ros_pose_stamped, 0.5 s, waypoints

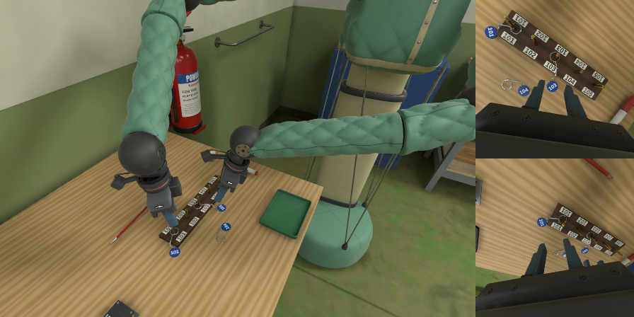R 869 -452 123, -12 10 -99, -80 -60 4, 34. L 706 -400 73, 10 -34 -94, -96 -28 0, 39. Camera 1191 -146 640, -72 -30 -62, -40 92 2
right_pose: {position: {x: 0.8690, y: -0.4516, z: 0.1234}, orientation: {x: -0.891, y: 0.447, z: 0.075, w: 0.017}}
right_gripper: {position: 0.0337}
left_pose: {position: {x: 0.7060, y: -0.4001, z: 0.0730}, orientation: {x: 0.786, y: -0.591, z: 0.144, w: 0.107}}
left_gripper: {position: 0.0386}

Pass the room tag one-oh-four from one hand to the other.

right_pose: {position: {x: 0.7695, y: -0.3547, z: 0.0479}, orientation: {x: -0.778, y: 0.628, z: 0.003, w: 0.004}}
right_gripper: {position: 0.0367}
left_pose: {position: {x: 0.6380, y: -0.2213, z: 0.1184}, orientation: {x: 0.869, y: -0.379, z: 0.187, w: 0.256}}
